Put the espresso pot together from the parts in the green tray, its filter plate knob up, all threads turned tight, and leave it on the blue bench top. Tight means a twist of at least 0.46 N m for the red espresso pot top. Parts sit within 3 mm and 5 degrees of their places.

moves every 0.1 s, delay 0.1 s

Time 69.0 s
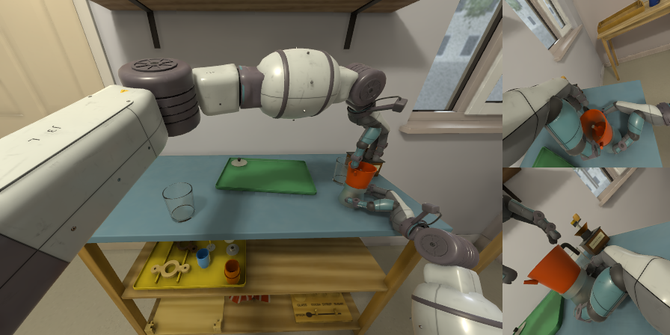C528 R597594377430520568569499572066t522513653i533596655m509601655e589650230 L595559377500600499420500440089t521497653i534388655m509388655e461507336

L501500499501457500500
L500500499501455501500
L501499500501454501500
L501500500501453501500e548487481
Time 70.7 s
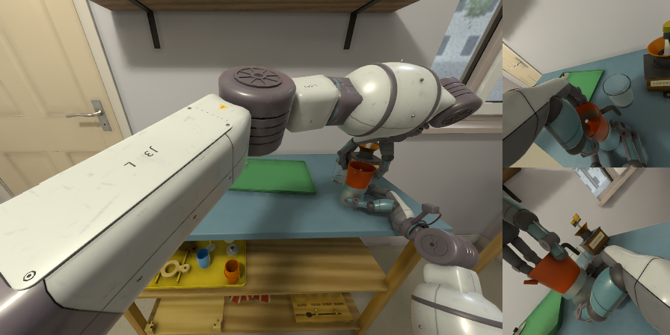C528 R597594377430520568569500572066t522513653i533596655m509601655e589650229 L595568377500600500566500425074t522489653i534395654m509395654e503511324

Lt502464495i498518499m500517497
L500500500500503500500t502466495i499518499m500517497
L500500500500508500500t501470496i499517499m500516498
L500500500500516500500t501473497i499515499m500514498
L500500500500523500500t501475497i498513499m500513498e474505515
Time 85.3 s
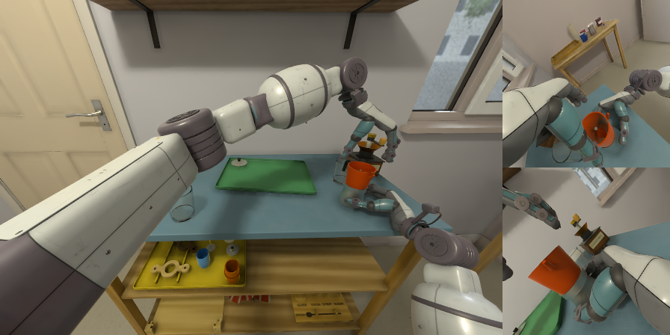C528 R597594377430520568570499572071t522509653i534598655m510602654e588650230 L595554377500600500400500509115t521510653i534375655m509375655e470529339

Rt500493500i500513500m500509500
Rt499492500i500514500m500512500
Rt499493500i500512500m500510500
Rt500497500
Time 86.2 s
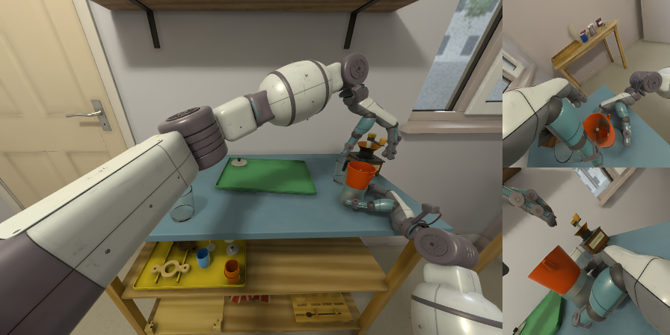C528 R597594377430520568569499572095t521500653i534615655m509616654e588650230 L595553377500600500400500508111t521509653i532374655m509382654e471528339

Li492497498m501542446
Lm501518462
Li497499500
hold
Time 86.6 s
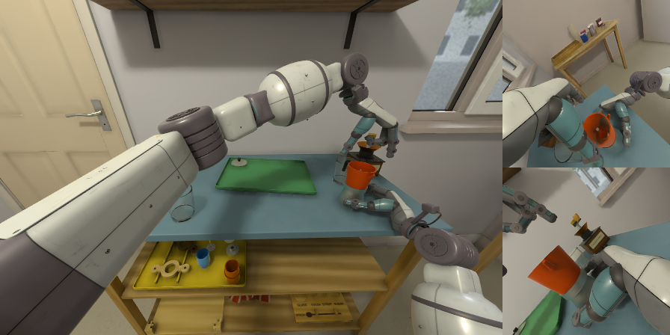C528 R597594377430520568569499572095t521500653i534615655m509616654e588650230 L595553377500600500400500508086t521513652i522371652m508445598e471528339

Lm500500498
L499500500t500499500i500509502
R501500499 L496500503500499500500t500496501i500512502e493497500
L490501506501498500500t500493501i500510501
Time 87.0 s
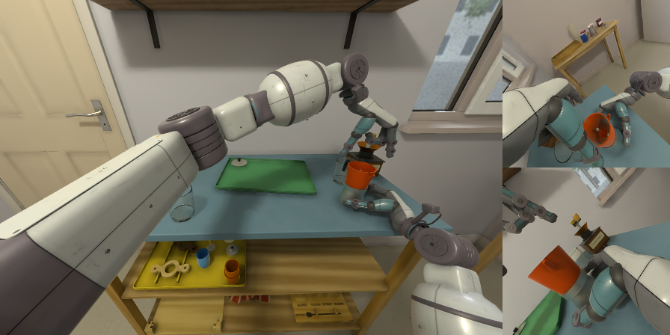C528 R597594377430520568569499572095t521500653i534615655m509616654e588650230 L595553377500600500400500508084t521513652i521372653m508445593e471528339

R503499497 L481503513502497500500t500491501i500508500
R504498495 L472506519503495501500t500489500i500508500
R506498494 L461508527504493501500t500489500i500510500e463502505
R506498494 L454510531505492501500t500489500i500510499e458501505
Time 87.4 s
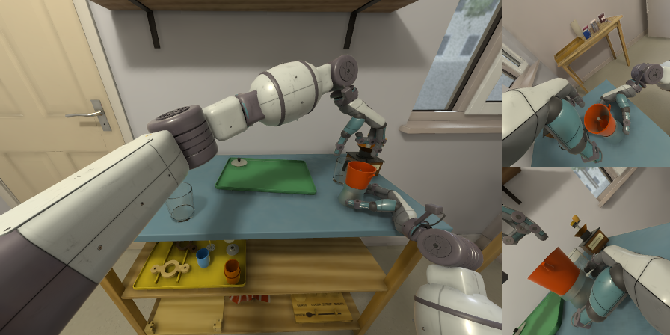C528 R598594375430520568569499572095t521500653i534615655m509616654e589650229 L588554382499600502400499504067t522503653i521386655m508445593e464528340

R507497493 L451511532506492501500t500489500i500511493e457502504
R507497492 L453511532506492502500t500490497i501510488e460503501
R508497492 L453512532505492502500t501490491i503510484e462504500
R508497493 L452512533505491502500t502489484i503509487e463504499
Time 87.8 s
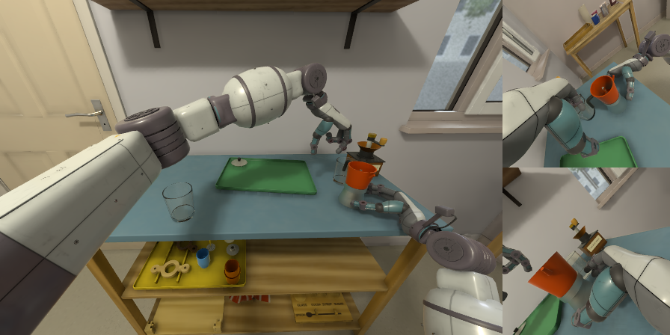C528 R601593372430520568570500572095t521500653i534615655m509616654e592650226 L568559396496599510400497492045t522489653i522401648m508445593e446529341

R507499493 L451515534506491502500t502491483i502509493e463505498
R507496494 L453512533506492501500t501493489i501508498e465504497
R507497493 L452514532506492501500t500493495i500503500e467505497
R507497493 L452514532506492502500t500491499i500503500e468505495
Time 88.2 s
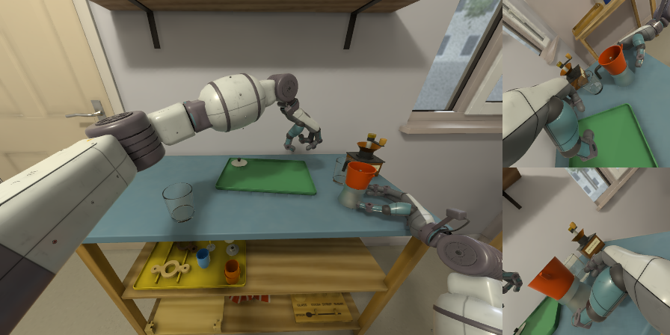C528 R604592370430520568569499572095t521500653i534615655m509616654e594649224 L548564410493598517402497479027t524476635i525413635m508445593e431531340

R507497493 L451514533506491502500t500498500i501504498m500500499e472505496
R507498493 L451516533506491502500t500505500i500501500m501500500e474506496
R507499493499500501500 L453517532505492502500t500503499i500501500e474507494
R507497493 L456514531505493501500t500498499m500500501e478505495
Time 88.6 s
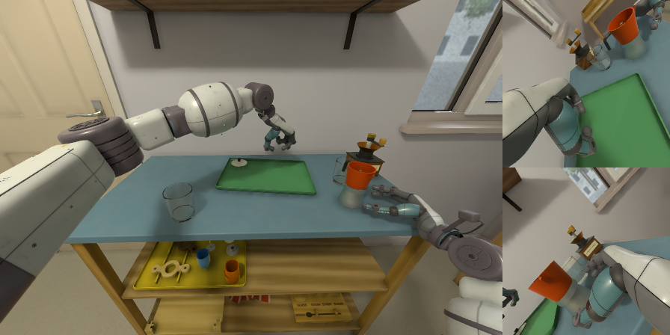C528 R607591367430520568569499572095t521500653i534615655m509616654e596649222 L527570424488596524406496467021t524472634i526417634m508445592e419534339

R507497493 L458515529505493501500t500495499e479506494
R508498492 L458517529506492502500t500495500e482508495
R507497493 L461518527506493502500t501496499i501505498m500500499e483508495
R507498493 L464520524505494501500t501490497i502511496m500501496e485509496
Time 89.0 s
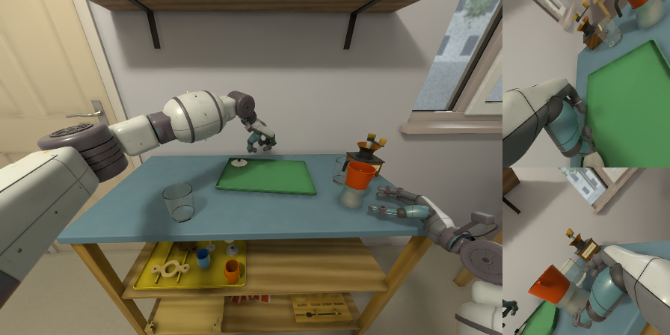C528 R610590364430520568570500572095t521500653i534615655m509616654e598648220 L509577436483594529410498457019t524470633i526416635m508445593e410537336

R507498494 L465520524504494501500t500499500i500499500m500501500e486508495
R506497494 L464519525504493501500i499495502m500500501
R504499496 L468519522504494501500
R503499498 L473515519504495501500
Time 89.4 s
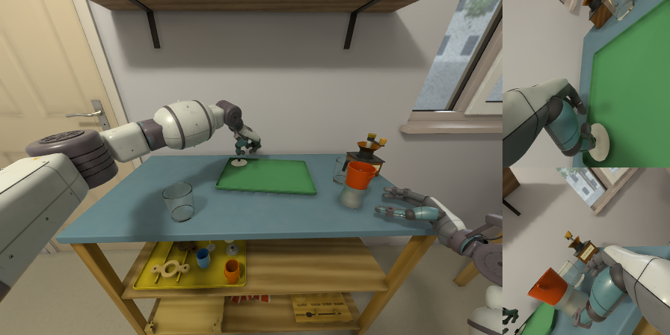C528 R613588361430520568570500572095t521500653i534615655m509616654e600648218 L493585447479592533414499449013t524466632i526419634m508446592e405540334

L480511514503496501500
L487507509502498501500
L494504504
hold
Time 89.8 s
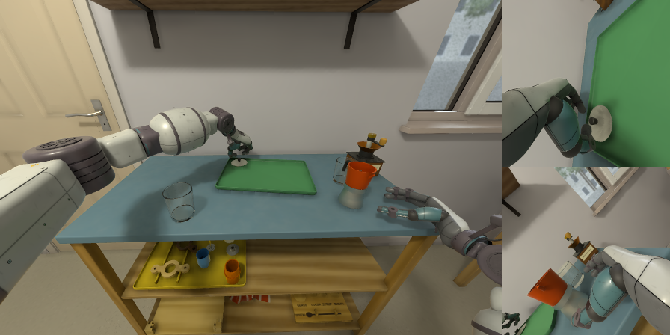C528 R613588360430520568570500572095t521500653i534615655m509616654e600648218 L484590453476590535417500444016t524467633i526416635m508446593e403543334

L500500500
hold
L500500500
L500503501501499500500
L501506502
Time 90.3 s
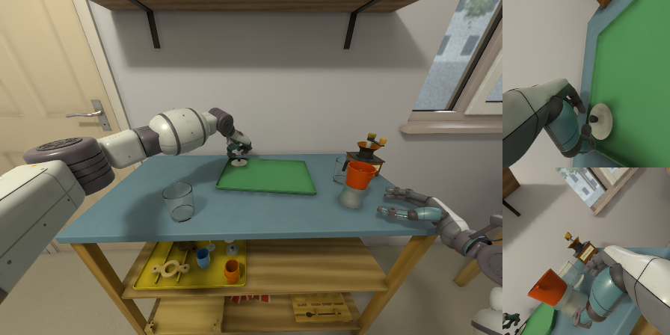C528 R613588360430520568570500572095t521500653i534615655m509616654e600648218 L484590454476590536417500444016t524467633i526416635m508446593e402543334

L501510502
R500500500 L501511502
L501512502500500501500e503501501
L501512501
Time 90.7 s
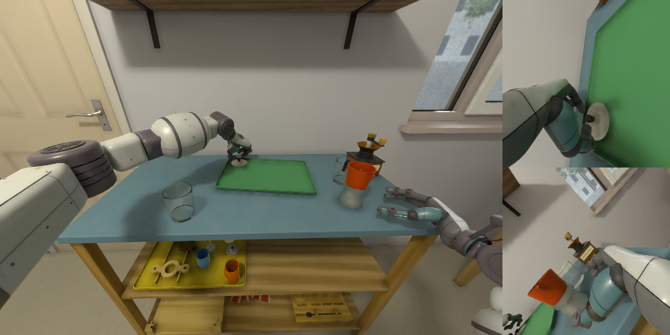C528 R613588360430520568570500572095t521500653i534615655m509616654e600648218 L484594454476590536418500443016t524467633i526416635m508446593e403545334

L501509500
L500506500
hold
L500501500
